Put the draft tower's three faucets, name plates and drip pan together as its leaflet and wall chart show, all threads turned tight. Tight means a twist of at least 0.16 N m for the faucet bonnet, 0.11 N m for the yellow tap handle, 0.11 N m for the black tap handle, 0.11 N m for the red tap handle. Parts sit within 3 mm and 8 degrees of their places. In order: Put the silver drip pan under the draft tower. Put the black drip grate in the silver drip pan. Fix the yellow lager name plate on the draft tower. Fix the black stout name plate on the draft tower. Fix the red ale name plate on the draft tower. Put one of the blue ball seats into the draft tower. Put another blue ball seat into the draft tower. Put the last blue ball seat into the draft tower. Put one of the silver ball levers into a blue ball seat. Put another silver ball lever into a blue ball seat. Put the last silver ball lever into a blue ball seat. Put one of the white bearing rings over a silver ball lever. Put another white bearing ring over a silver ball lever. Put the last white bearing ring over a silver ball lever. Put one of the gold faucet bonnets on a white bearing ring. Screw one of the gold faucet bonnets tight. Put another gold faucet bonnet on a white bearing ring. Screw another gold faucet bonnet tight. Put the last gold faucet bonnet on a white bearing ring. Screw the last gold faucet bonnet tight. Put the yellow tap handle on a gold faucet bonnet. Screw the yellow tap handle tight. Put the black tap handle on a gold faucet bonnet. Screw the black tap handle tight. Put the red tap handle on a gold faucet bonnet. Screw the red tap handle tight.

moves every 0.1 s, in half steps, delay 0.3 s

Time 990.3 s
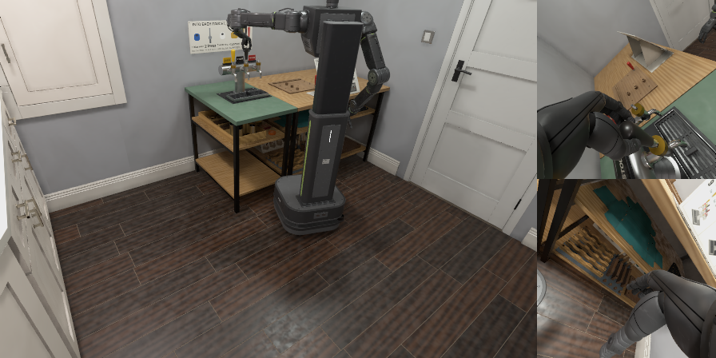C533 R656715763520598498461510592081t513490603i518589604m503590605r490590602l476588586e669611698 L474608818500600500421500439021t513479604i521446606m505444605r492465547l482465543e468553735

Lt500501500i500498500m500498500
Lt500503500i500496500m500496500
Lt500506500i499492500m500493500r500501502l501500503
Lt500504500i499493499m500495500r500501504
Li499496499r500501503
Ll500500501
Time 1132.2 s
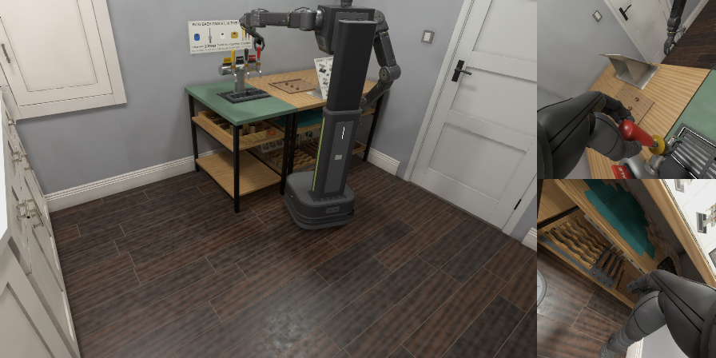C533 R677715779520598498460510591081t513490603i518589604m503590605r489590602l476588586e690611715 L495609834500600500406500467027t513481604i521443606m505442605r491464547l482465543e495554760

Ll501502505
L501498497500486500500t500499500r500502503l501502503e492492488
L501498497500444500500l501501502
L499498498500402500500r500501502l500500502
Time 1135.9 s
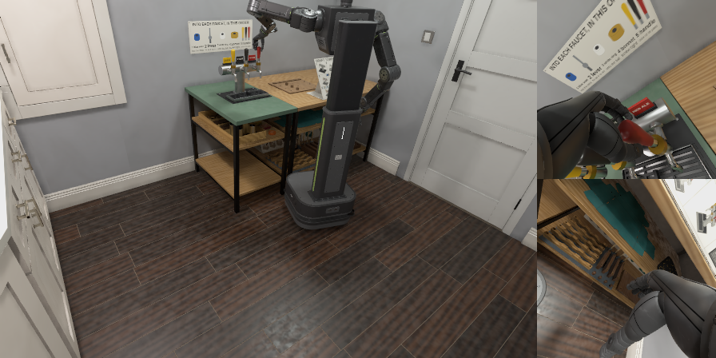C533 R677715779520598498460510591081t513490603i518589604m503590605r489590602l476588586e690611715 L495609834500600500575501434037t513485604i520436606m505436605r491466556l482467550e491537751

Lt500496500i500507500m500505500
Lt500496500i500507500m500505500
L502498499500508500500t500501500i500503499m500505500e494508489
L504498498499546498500i500501499m500505500e482532464
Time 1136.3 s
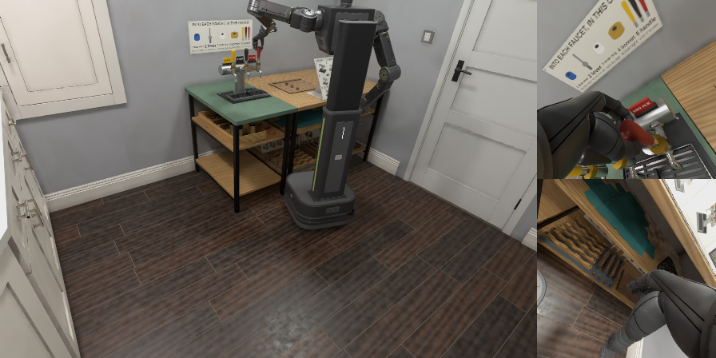C533 R677715779520598498460510591081t513490603i518589604m503590605r489590602l476588586e690611715 L494609834500600499576499435028t513481605i520442606m505440605r491466556l482467550e491537751

L503500496499590498500m500505500
L502500495501616497500t500494499i500503499m500501499
L500498496504624498500t501485497i499508498m500503498r500500498l501500499
L501496497504620498500t501478494i498512497m500506497l501500498
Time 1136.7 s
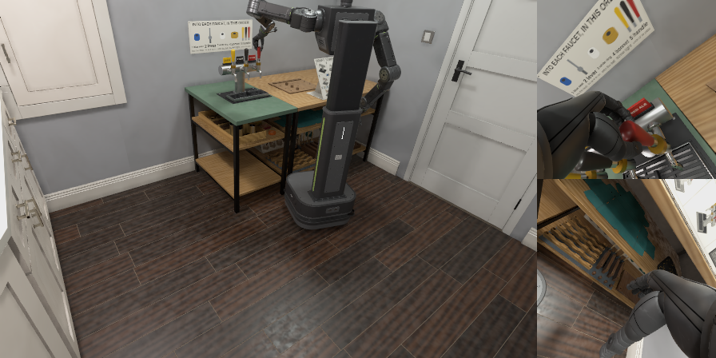C533 R677715779520598498460510591081t513490603i518589604m503590605r489590602l476588586e690611715 L495609834501600498560498420025t513483605i520444605m505447606r491466556l482467550e489540747

L502496499504616500500t502478493i498515496m500508496r500500497e497516495
L501496502504616498500i498516495m500509496l500500498
L501496502504624498500r500500498l500500498
L503494501504634495500i497516495r500500498
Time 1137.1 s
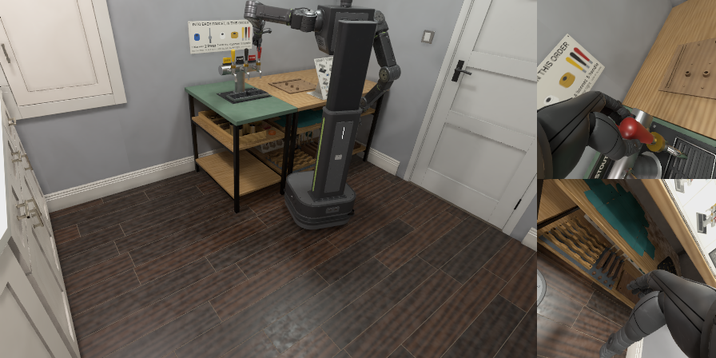C533 R677715779520598498460510591081t513490603i518589604m503590605r489590602l476588586e690611715 L495610833500600497501497400020t513478604i520443606m505447605r492466554l482467549e487542741

L504494500504642495500r500500498l501500498e537536598
L506494499505634493500
L508494498504594495500m500508497r500500498l500500498
hold
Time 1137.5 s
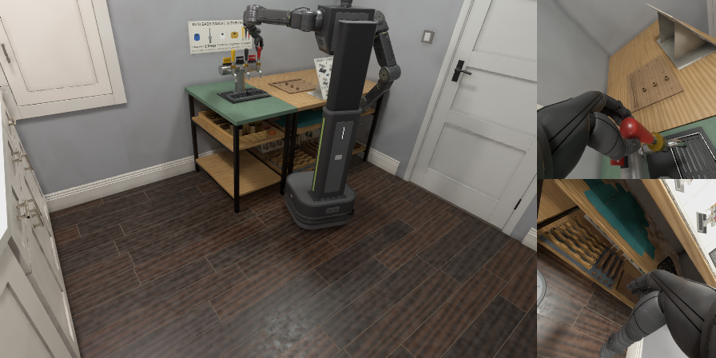C533 R677715779520598498460510591081t513490603i518589604m503590605r489590602l476588586e690611715 L494609834499600497435497424020t513478604i521444606m505448604r492466551l482467547e488548746

hold
L503496496t502479493m499507497r500499498l500499499
Lt502482495i498514496m499506498
Lt503480494i498515495m500507497l500499499
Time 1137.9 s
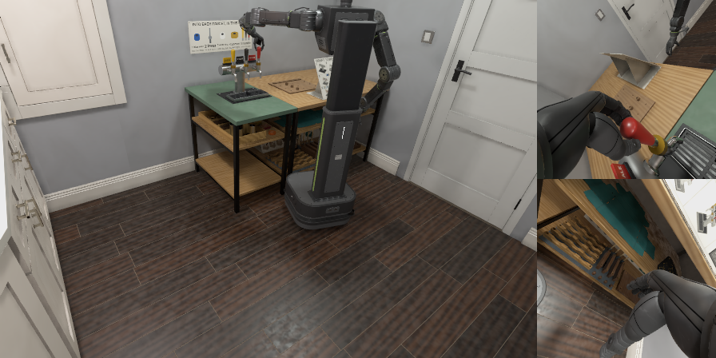C533 R677715779520598498460510591081t513490603i518589604m503590605r489590602l476588586e690611715 L495609834501600500406501466020t513479604i521444606m506448604r492467549l482467545e494552760

Lr500499499l500499499
hold
Lt502486496i498511497m499505498
Lt500496499i499503499m499501499
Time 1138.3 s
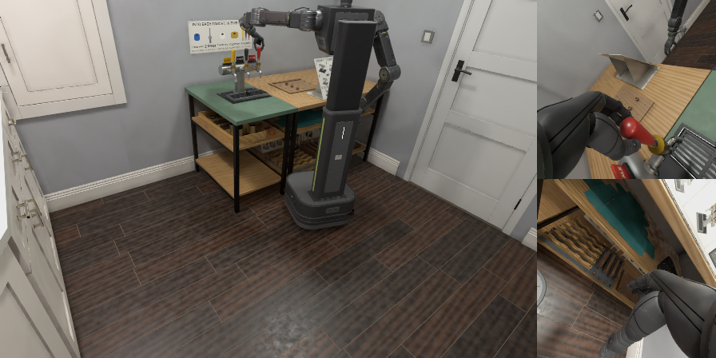C533 R677715779520598498460510591081t513490603i518589604m503590605r489590602l476588586e690611715 L495609834500600499406500466020t513479604i521444606m505448605r492465547l482465543e495552761

Lt500501500i500499500m500499500r500501500l500501501
Lt500501500i500498500m500498500
Lt500501500i500498500m500498500
Lt500502500i500498500m500498500
Lt500506500i500494500m500492500r500500501l501500501
Li499494499m500491500r500501503l500500502
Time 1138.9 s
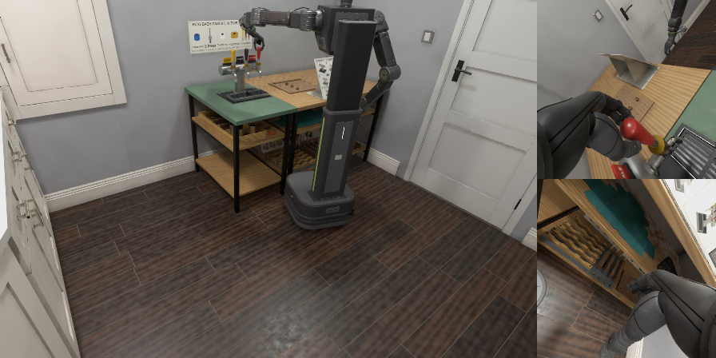C533 R677715779520598498460510591081t513490603i518589604m503590605r489590602l476588586e690611715 L495609834500600500406500466024t512481604i521442606m505447605r492466547l481466544e495552761

Lt500503500m500492500r500500506l500501503
Lr500500505
L502498499500490500500i499500500r500500503l501502503
L501498497498450501500r500500502l501501502
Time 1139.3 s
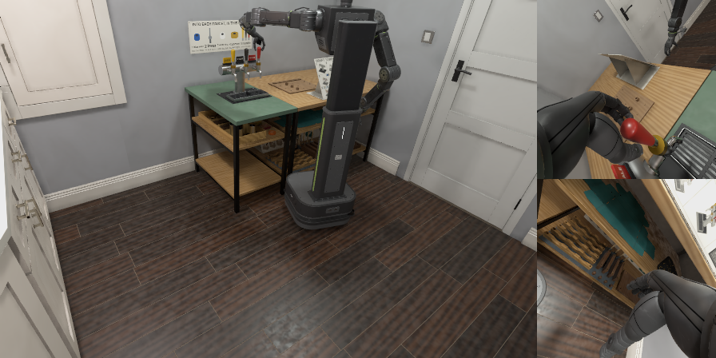C533 R677715779520598498460510591081t513490603i518589604m503590605r489590602l476588586e690611715 L495609834500600499406500466037t512486604i521436605m505437605r492467550l481466546e495552761

L499498498499406503500r500500502e456476415
L498498496499374503500l500500501
L500496496503364501500
L503496496504370500500e479450434
